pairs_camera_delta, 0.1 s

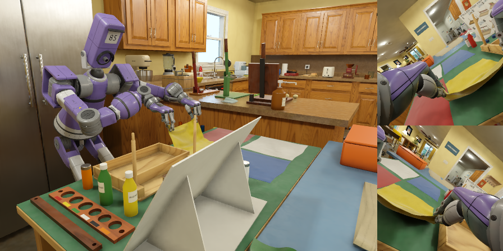R -84 14 1176, 26 97 4, 74 -17 -65, 0, tips 15 40 125, 24 49 125, 7 50 126, -10 43 56. L 39 -27 1332, 26 96 4, -74 17 65, 0, tips 17 -40 126, 20 -51 126, 7 -45 63, -10 -43 56. Base. Camera 424, 1 -97 -26

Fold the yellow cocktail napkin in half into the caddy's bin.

R: position x=+9 y=-12 z=-11 rotation rx=+0.0 ry=-0.1 rz=-0.1 thumb thumb_x=+1 thumb_y=+15 thumb_z=-5 index index_x=-3 index_y=-7 index_z=-3 middle middle_x=-1 middle_y=-8 middle_z=-4 ring ring_x=+0 ring_y=+0 ring_z=+0 | L: position x=+10 y=-11 z=-12 rotation rx=-0.1 ry=+0.0 rz=-0.2 grip=+1 thumb thumb_x=-1 thumb_y=-17 thumb_z=-6 index index_x=-1 index_y=+15 index_z=-6 middle middle_x=+0 middle_y=+0 middle_z=+0 ring ring_x=+0 ring_y=+0 ring_z=+0 | base forward=+0 left=+0 turn_left=+0.0
